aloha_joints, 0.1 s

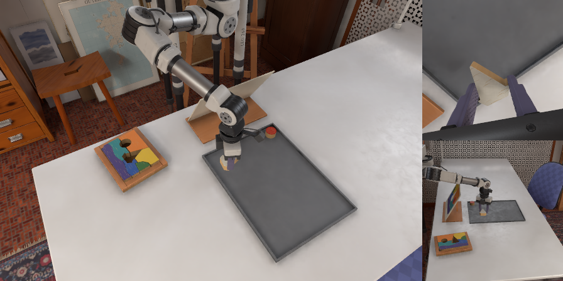R joints 71 110 -106 109 -75 69 -39, 688 -154 82, 0 0 -100, 95 -31 0, 44. Torso joints 576. Base. Camera 1191 -417 852, -60 24 -77, 38 93 -1
[1.236, 1.916, -1.846, 1.908, -1.316, 1.210, -0.677, 0.40, 0.576, 0.000, 0.000, 0.000]

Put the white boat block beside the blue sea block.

[1.383, 1.918, -1.840, 1.933, -1.321, 1.210, -0.842, 0.31, 0.576, 0.000, 0.000, 0.000]
